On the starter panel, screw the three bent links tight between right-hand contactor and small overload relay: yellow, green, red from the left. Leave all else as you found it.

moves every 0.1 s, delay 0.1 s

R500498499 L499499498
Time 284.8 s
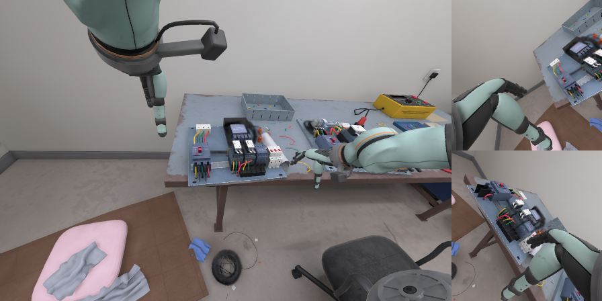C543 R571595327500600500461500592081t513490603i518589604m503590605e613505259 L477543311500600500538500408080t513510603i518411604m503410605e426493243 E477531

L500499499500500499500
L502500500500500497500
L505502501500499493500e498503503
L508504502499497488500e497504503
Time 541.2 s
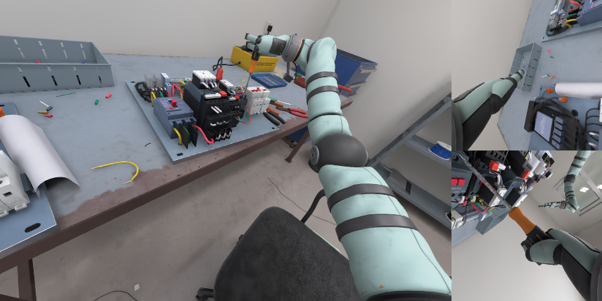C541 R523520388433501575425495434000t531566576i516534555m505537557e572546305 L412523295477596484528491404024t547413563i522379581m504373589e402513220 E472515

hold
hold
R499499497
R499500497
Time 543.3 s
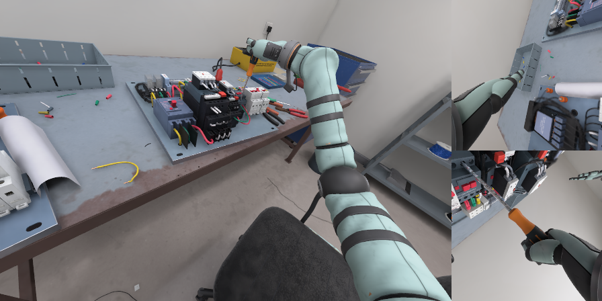C541 R531522391489503599401496489000t531566576i518536556m505537557e588562301 L412523296478596484528491404024t547413563i522379581m504373589e402514221 E472515

R510504496503539500500
R512504496503543501500
R514504494503546501500
R513504490502548500500
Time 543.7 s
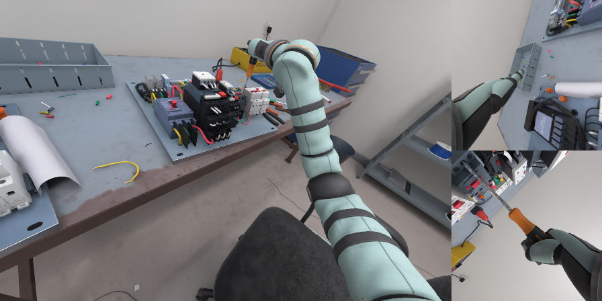C541 R539522389548502588412496548000t531566576i518535555m505537557e576569302 L412524296478596484528491404024t547413563i522379581m504373589e402514221 E472515

R510504487502549500500
R508504485503550499500
R505503483502549498500
R501500485502540497500
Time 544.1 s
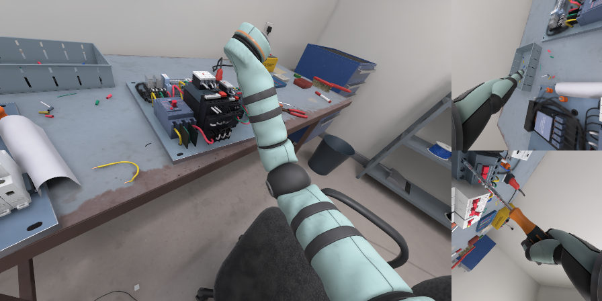C541 R545522381594504535465496594000t531566576i518535555m505537557e550565303 L412523296478596484528491404024t547413563i522379581m504373589e402514221 E472515

R499496491502521497500
R500494500501498498500
R500494508501474499500
R498496512501459500500
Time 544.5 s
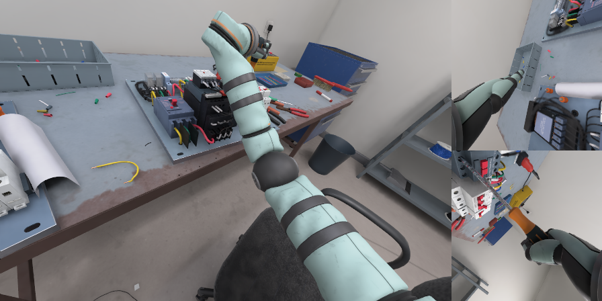C541 R544520380594501535465496594000t531566576i518535555m505537557e550563302 L412523295478596484527491404024t547413563i522379581m504373589e402513219 E472515

R495497512501454500500e555520500
R492498512501453500500
R489499511501452500500
R487499508500453500500
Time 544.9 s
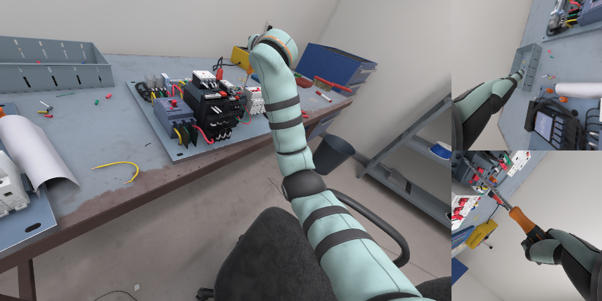C541 R538520388549500587413496549000t531566576i518535555m505537557e573569302 L412523295477596484528491404024t547413563i522379581m504373589e402513220 E472515

R487498505500455500500
R487498503499457500500e533480495
R489498501499458501500e503489501 Le500506505
R488497500499458502500e478491508
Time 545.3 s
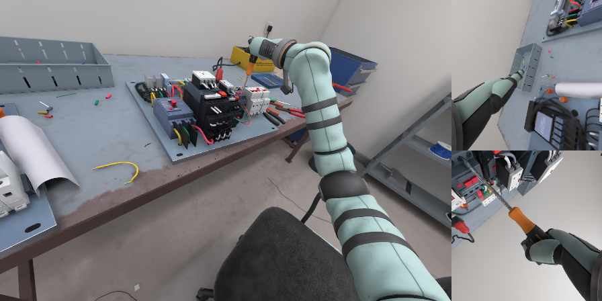C541 R530521390487501599401497487000t531566576i518535555m505537557e586563300 L412523296477596485528491404024t547413563i522379581m504373589e401514220 E472515

R486498497500461502500
R487497494501465501500
R490496493500469501500
R493496493500480501500
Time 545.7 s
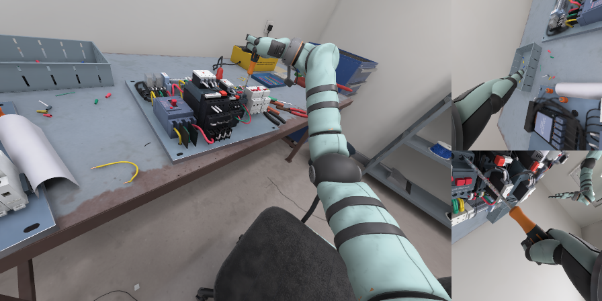C541 R524520388439500579421495439000t531566576i518535555m505537557e574551304 L412523295477596484528491404024t547413563i522379581m504373589e402514220 E472515

hold
hold
R500500498
hold
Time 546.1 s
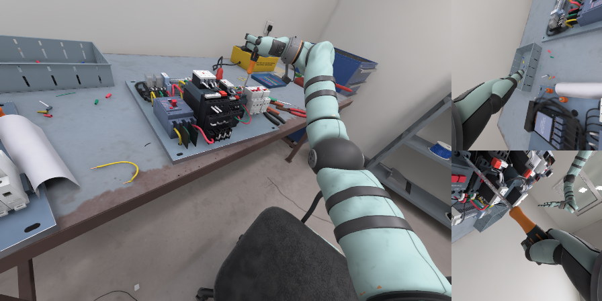C541 R523520388434500575425495434000t531566576i518535555m505537557e572547304 L412523295477596484528491404024t547413563i522379581m504373589e402514220 E472515

hold
R500498498
R500496498
R500497497501500500500
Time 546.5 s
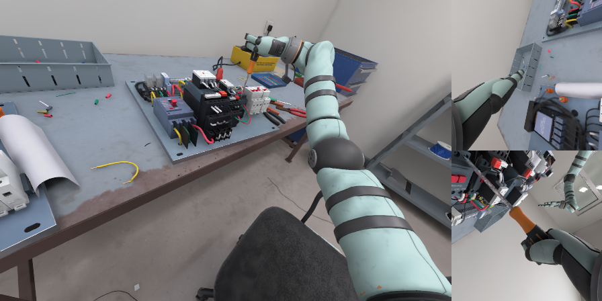C541 R523519388434500575425495434000t531566576i518535555m505537557e572546305 L412523295477596484528491404024t547413563i522379581m504373589e402514220 E472515

R501499497502500499500
hold
hold
hold
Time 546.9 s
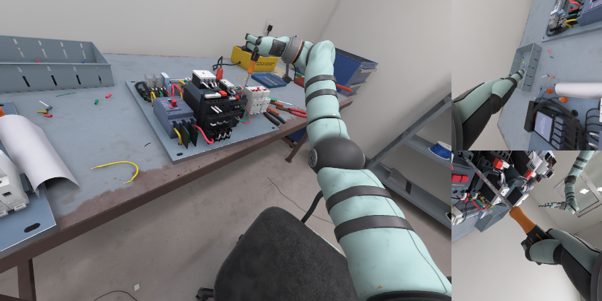C541 R523519388434500575425497434000t531566576i518535555m505537557e572547305 L412523295477596484528491404024t547413563i522379581m504373589e402514220 E472515

R501499498
R501500498
hold
hold
hold
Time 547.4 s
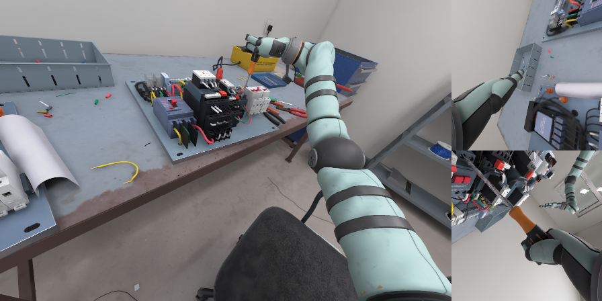C541 R524520388434500575425497434000t531566576i518535555m505537557e572546305 L412523295477596484528491404024t547413563i522379581m504373589e402514220 E472515

R501499498
hold
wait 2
R500500497
R500502497
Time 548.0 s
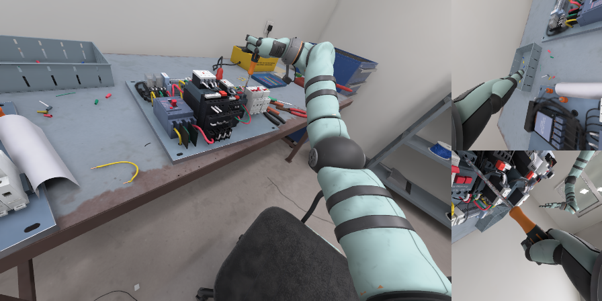C541 R524520388434500575425497434000t531566576i518535555m505537557e572546305 L412523295477596484528491404024t547413563i522379581m504373589e402514220 E472515

R500502497
R500503497
hold
hold
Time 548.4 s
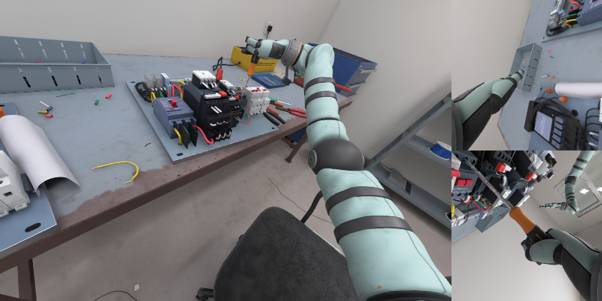C541 R524521388434500575425497434000t531566576i518535555m505537557e573548305 L412523295477596484528491404024t547413563i522379581m504373589e402514221 E472515

hold
R504503502501513500500
R509504503501525500500
R511504502501530500500
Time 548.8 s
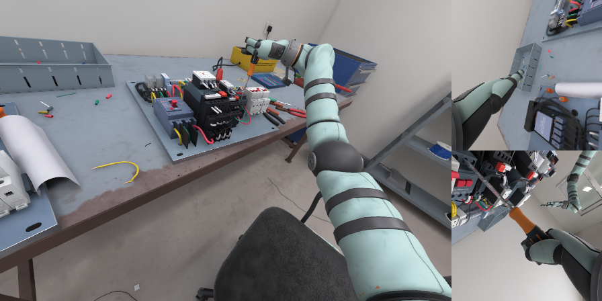C541 R525521389444501583417497444000t531566576i518535555m505537557e579556304 L412523296478596484528491404024t547413563i522379581m504373589e402514221 E472515

R513504501501534500500
R513504500502538500500
R511504497503539500500
R510504495503539500500
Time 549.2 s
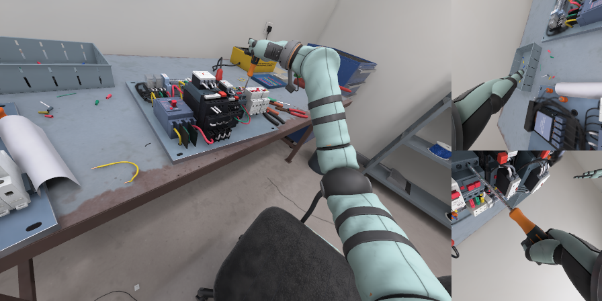C541 R532522391493502600400498493000t531566576i518535555m505537557e589563300 L412523296478596484528491404024t547413563i522379581m504373589e402514221 E472515

R511504495503541500500e464526504
R513504494503545500500
R513504490503548500500
R511504487503549500500
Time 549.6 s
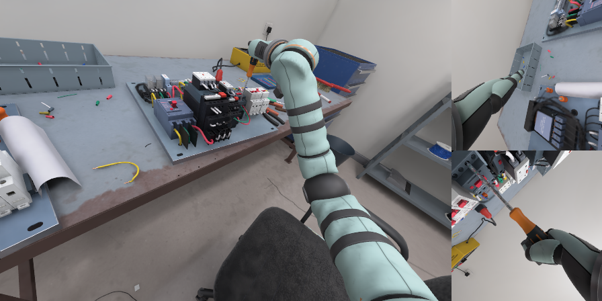C541 R539522388552502585415498552000t531566576i518535555m505537557e570570303 L412524296478596484528491404024t547413563i522379581m504373589e402515222 E472515

R507504485502549499500
R504504484502549498500
R501502484502544497500
R499497490502525496500
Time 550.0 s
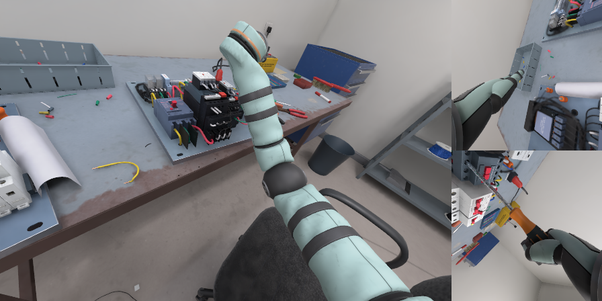C541 R544522380595503531469497595000t531566576i518535555m505537557e546563303 L412524296478596484528491404024t547413563i522379581m504373589e402515221 E472515

R500494498501503497500
R501495507501479498500
R500495512501461499500e547524503
R497497512501454500500e556521501
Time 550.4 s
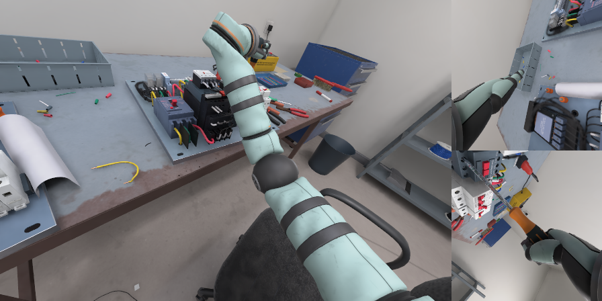C541 R544520380592500539461497592000t531566576i518535555m505537557e554566302 L412523295478596484528491404024t547413563i522379581m504373589e402514220 E472515

R494498512500453500500e558513498
R491498511500452499500
R489499510500453499500
R488498507500455500500
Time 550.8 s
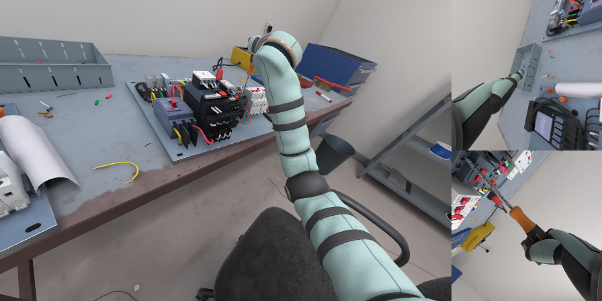C541 R538520388545499589411498545000t531566576i518535555m505537557e578568301 L412523295478596484528491404024t547413563i522379581m504373589e402514220 E472515

R489498504499457501500e538480495
R490498502499458501500e509488500
R489498501499458501500e482491507
R487497498500460501500
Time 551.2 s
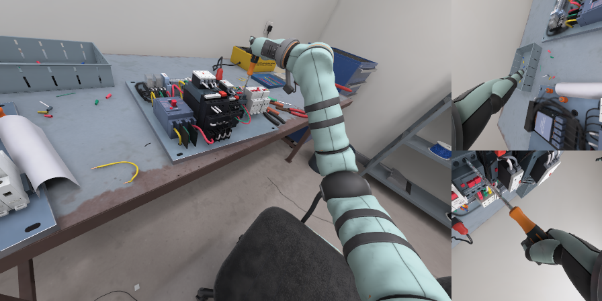C541 R531521390483501599401498483000t531566576i518535555m505537557e585562301 L412523295477596484528491404024t547413563i522379581m504373589e401514220 E472515

R488496496501465501500
R490496495501469501500
R491497494501477501500
R495498494500489500500
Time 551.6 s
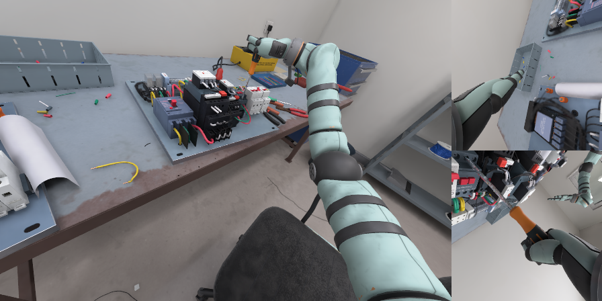C541 R525520389438499578422497438000t531566576i518535555m505537557e573548304 L412523295477596484528491404024t547413563i522379581m504373589e402514220 E472515

hold
hold
R500499498
hold
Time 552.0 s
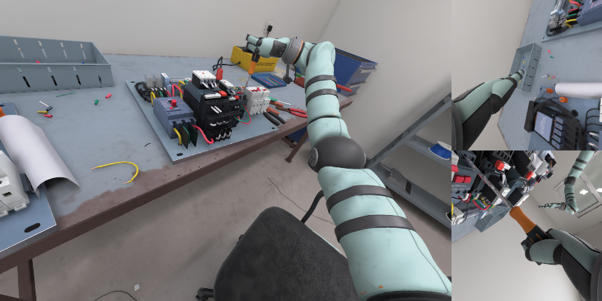C541 R524520388433499575425497433000t531566576i518535555m505537557e572546305 L412523295477596484528491404024t547413563i522379581m504373589e402514220 E472515

R499500497
R500502497
R500503497
R500504497
R502504499500507500500
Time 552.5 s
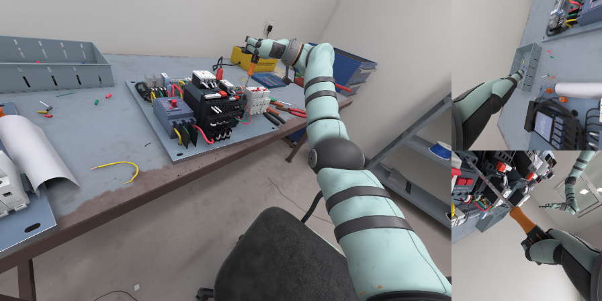C541 R524521388434500575425497434000t531566576i518535555m505537557e573548305 L412523295477596484528491404024t547413563i522379581m504373589e402514220 E472515

R506504502500519500500
R510504503500528500500
R512505502500532500500
R513504501501536500500
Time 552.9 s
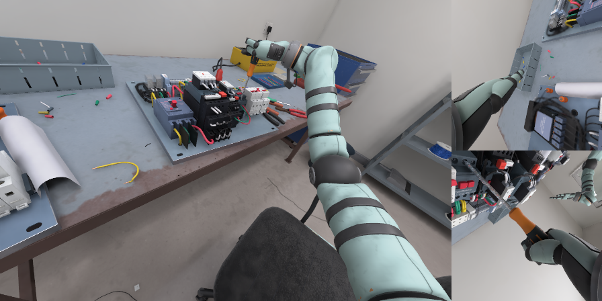C541 R527522390459502591409497459000t531566576i518535555m505537557e584561302 L412523296478596484528491404024t547413563i522379581m504373589e402514221 E472515

R512504499502538500500
R510504496503538500500
R510504495503540500500
R512504493503544500500e454528505
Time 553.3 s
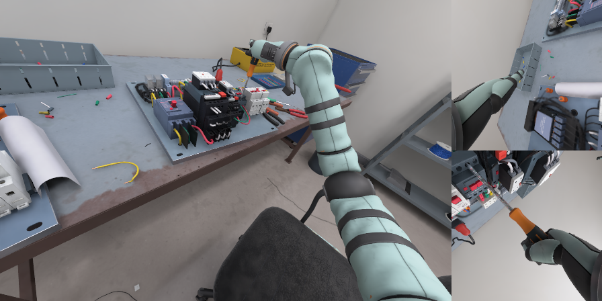C541 R534522390514502599401498514000t531566576i518535555m505537557e585566301 L412523296478596484528491404024t547413563i522379581m504373589e402515221 E472515

R513504491503547500500
R511504488503549500500
R509504486502549499500
R505504484502549498500
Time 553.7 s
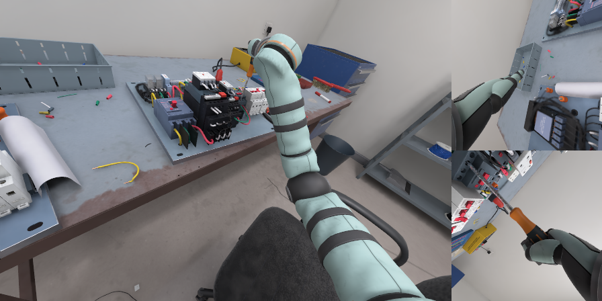C541 R542522385573502568432497573000t531566576i518535555m505537557e560569303 L412524296478596484528491404024t547413563i522379581m504373589e402515221 E472515

R503504483502549498500
R500500487502535497500
R499495494
R500494503501490497500
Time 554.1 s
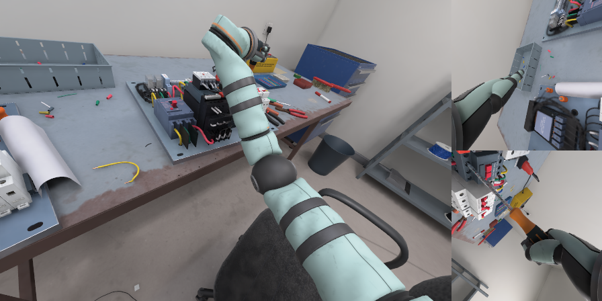C541 R544521377598501518482497598000t531566576i518535555m505537557e544561302 L412524296478596484528491404024t547413563i522379581m504373589e402514221 E472515

R501495510501468499500e539521503
R499496512501456500500
R496497512501453500500
R493498512500453499500
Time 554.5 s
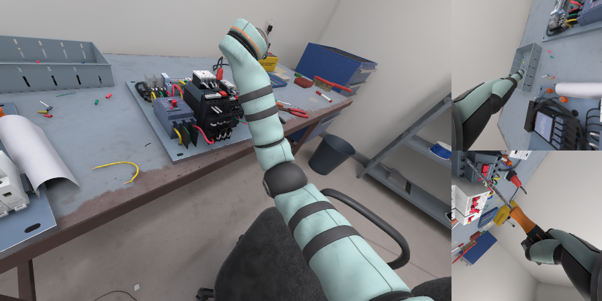C541 R542520383578500562438497578000t531566576i518535555m505537557e563570302 L412523295477596484528491404024t547413563i522379581m504373589e402514220 E472515

R490499512500453499500
R489499509500454500500
R488498505500456501500
R489498504499458501500e527481497
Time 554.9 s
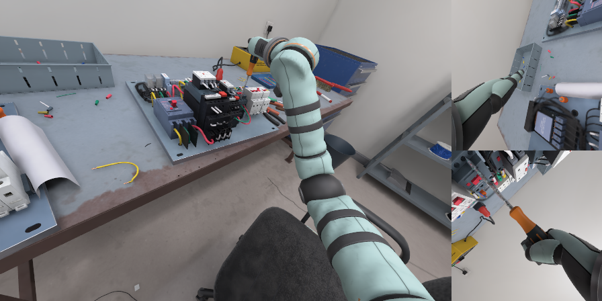C541 R535521389521499598402498521000t531566576i518535555m505537557e586566300 L412523295477596484528491404024t547413563i522379581m504373589e402514220 E472515

R490498503498458501500e496489504
R489497500499458501500e474488510
R487497497501463501500e468479511
R488496495501468501500
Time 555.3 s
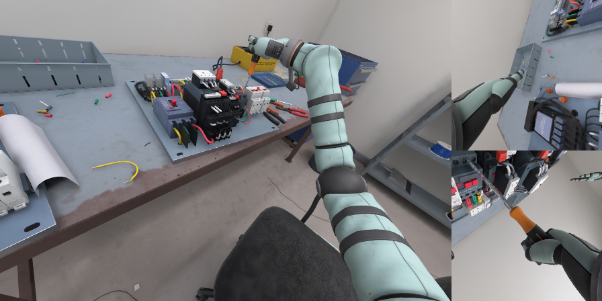C541 R528520390462501592408497462000t531566576i518535555m505537557e580558302 L412523295477596484528491404024t547413563i522379581m504373589e402513220 E472515

R491497494500472501500
R494498494500482501500
hold
R499499498
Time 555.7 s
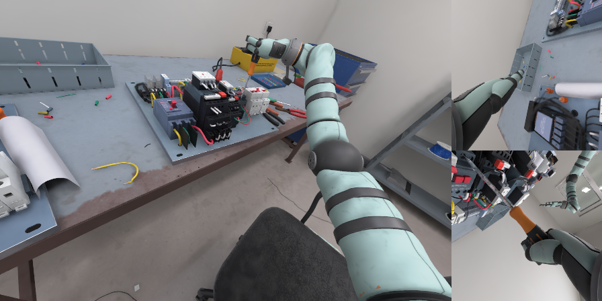C541 R524520388433499574426497433000t531566576i518535555m505537557e572547305 L412524296477596484528491404024t547413563i522379581m504373589e402514220 E472515

hold
hold
R501501497
R501503497
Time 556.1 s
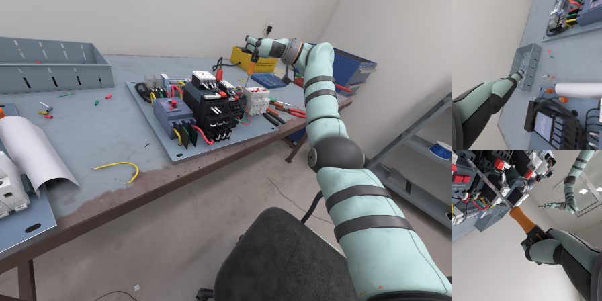C541 R524520388433499575425497433000t531566576i518535555m505537557e572547305 L412523295477596484528491404024t547413563i522379581m504373589e402514220 E472515

R501504498
R501504498500502500500
R504504500500513499500
R508504503500524499500
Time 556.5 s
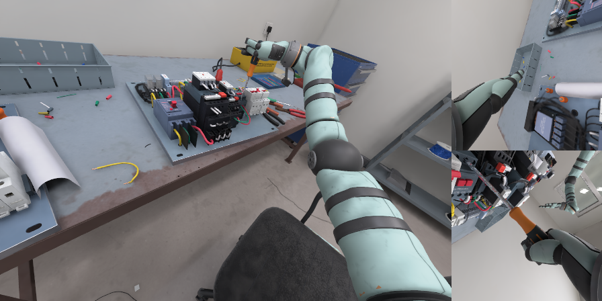C541 R524522389436500577423497436000t531566576i518535555m505537557e575553305 L412524296478596484528491404024t547413563i522379581m504373589e402514221 E472515

R510504503501530500500
R512504501501534500500
R513505499501538500500
R511505497503539500500
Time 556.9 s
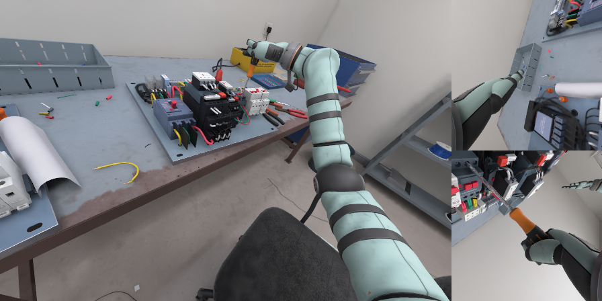C541 R530522391478503598402498479000t531566576i518535555m505537557e588563301 L412524296478596484528491404024t547413563i522379581m504373589e401515221 E472515

R510504495504539500500
R511504495503541500500
R513504494502545500500
R513504490502548500500
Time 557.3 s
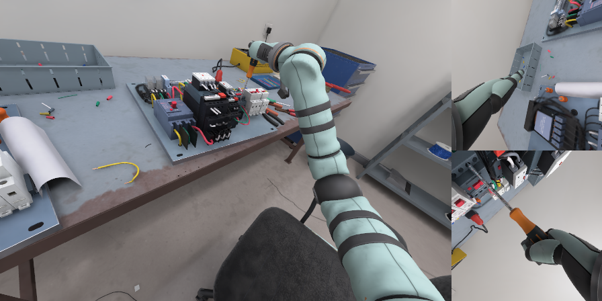C541 R537522389537501593407498537000t531566576i518535555m505537557e577569302 L412524296478596484528491404024t547413563i522379581m504373589e402515222 E472515

R510504486503549499500
R507504485503549498500
R504504484502549498500
R501504484502543497500
